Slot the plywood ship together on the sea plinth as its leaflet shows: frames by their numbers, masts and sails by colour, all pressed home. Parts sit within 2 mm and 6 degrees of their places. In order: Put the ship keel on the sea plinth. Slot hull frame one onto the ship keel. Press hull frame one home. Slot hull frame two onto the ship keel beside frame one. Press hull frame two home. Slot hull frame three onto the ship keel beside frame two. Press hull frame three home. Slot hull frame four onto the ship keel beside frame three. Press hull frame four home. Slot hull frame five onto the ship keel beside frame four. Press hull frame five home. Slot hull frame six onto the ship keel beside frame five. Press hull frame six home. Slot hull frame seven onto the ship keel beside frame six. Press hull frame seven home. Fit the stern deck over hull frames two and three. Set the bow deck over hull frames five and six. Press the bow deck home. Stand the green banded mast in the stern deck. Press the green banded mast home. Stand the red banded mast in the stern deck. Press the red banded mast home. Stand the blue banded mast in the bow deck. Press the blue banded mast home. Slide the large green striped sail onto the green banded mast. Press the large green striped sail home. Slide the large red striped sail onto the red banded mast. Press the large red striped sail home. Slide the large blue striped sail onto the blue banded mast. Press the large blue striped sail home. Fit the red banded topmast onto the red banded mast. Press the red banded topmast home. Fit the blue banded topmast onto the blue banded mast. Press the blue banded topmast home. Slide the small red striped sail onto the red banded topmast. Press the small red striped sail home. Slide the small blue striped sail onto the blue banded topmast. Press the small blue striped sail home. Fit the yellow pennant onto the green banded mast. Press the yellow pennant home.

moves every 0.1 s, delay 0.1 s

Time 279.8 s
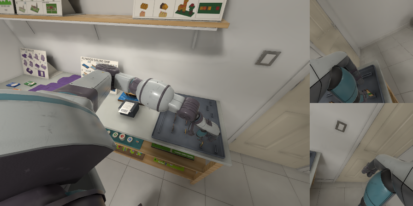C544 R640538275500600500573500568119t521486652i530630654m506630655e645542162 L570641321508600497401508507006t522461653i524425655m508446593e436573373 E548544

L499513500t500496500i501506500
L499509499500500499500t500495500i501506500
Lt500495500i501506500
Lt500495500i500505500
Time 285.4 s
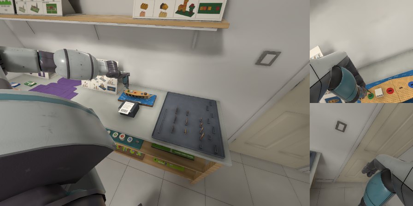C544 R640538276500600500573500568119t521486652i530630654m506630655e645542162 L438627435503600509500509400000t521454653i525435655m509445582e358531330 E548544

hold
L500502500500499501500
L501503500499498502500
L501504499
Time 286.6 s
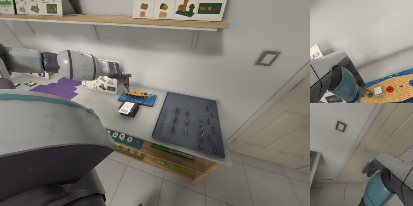C544 R640538276500600500573500568119t521486652i530630654m506630655e645542162 L438630435500600508502508400000t522453653i525435655m509444581e360532333 E548544

hold
hold
hold
L500500500
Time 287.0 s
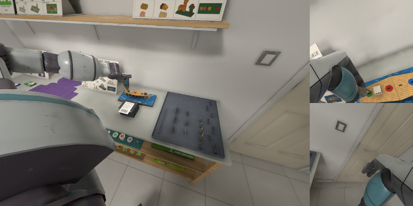C544 R640538276500600500573500568119t521486652i530630654m506630655e645542162 L438630435500600508502508400000t522453653i525435655m509444581e360532333 E548544

L500498500
hold
hold
hold
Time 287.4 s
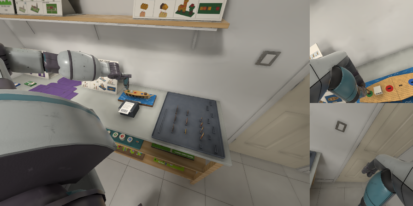C544 R640538276500600500573500568119t521486652i530630654m506630655e645542162 L438630435500600508502508400000t522453653i525435655m509444581e360532332 E548544

L500500500500501500500
L500501500500503500500
L500501500500503500500
L500501500500503499500
L500502500
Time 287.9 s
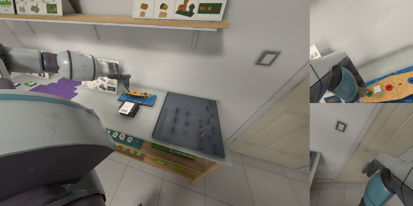C544 R640538276500600500573500568119t521486652i530630654m506630655e645542162 L438630435501600508498508400000t522453653i525435655m509444581e360532332 E548544

hold
L500503501
L500503501
L500505500
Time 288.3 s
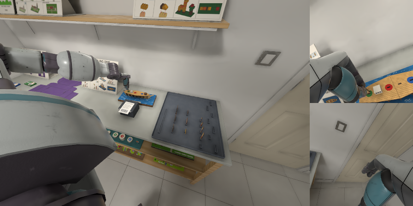C544 R640538276500600500573500568119t521486652i530630654m506630655e645542162 L438631435501600508498508400000t522454653i525435655m509444581e360532332 E548544

L500506500e501505501
L500505500
hold
hold
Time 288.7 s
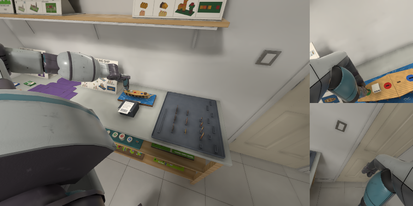C544 R640537275500600500573500568119t521486652i530630654m506630655e645542162 L438632435501600508498508400000t522454653i525435655m509444581e360532332 E548544

hold
L500500500t501495499i500503499
Lt500498500i500501500
Lt500501500i500499500
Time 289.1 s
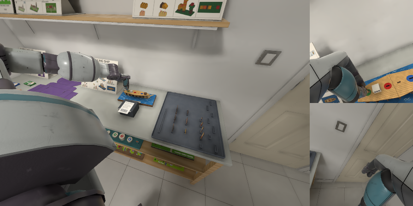C544 R640537275500600500573500568119t521486652i530630654m506630655e645542162 L438632435501600508498508400000t521454654i525435655m509444581e360532332 E548544

L500500500
Li500499500
Lt501501500
Lt500503500i499497501
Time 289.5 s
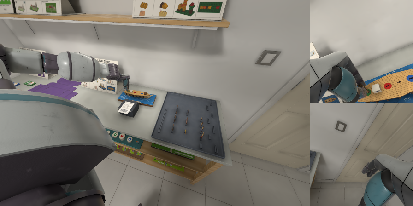C544 R640537275500600500573500568119t521486652i530630654m506630655e645542162 L438632435501600508498508400000t521455653i525433655m509444581e360532332 E548544

Lt500507500i499493500m500501504
Lt500509500i499488500m500501507
Li499490499m500501509
Lt500503500i499494499m499500507
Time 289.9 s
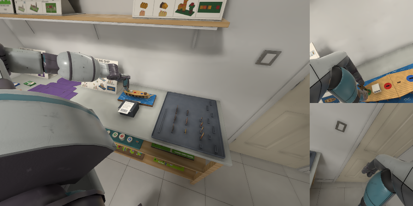C544 R640537275500600500573500568119t521486652i530630654m506630655e645542162 L438632435501600508498508400010t522464653i524422656m509446588e360532332 E548544

Lm499501504
Lt500498500m500500502
L500499500m500500501
L500498500
L500491500m500500501
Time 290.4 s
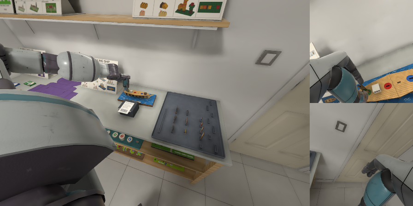C544 R640537275500600500573500568119t521486652i530630654m506630655e645542162 L438631435501600508498508400009t522463653i523421655m509446592e360532332 E548544

L500483500i500501500
L500477499500502500500
L499477497500505500500
L497485493501510500500
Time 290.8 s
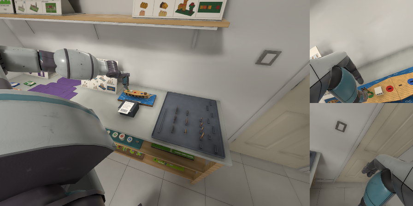C544 R640537275500600500573500568119t521486652i530630654m506630655e645542162 L438624435501600508496508400009t522463653i523422655m509446593e358530329 E548544

L497495491502515499500
L496501490502516498500e490493485
L497502491502514498500
L497503494501510499500
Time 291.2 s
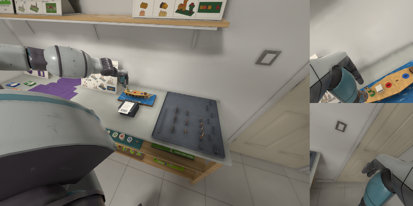C544 R640537275500600500573500568119t521486652i530630654m506630655e645542162 L437622431504599511477511403009t522463653i523422655m509446593e354527323 E548544

L499507496500506499500
L500509498
L500511499
L500512500
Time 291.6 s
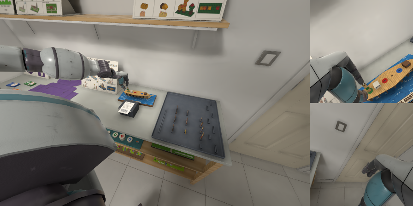C544 R640537275500600500573500568119t521486652i530630654m506630655e645542162 L436625430505599511469512406009t522463653i523422655m509446593e354527323 E548544

L500511500
L499511500i500499501
Li500498501
hold
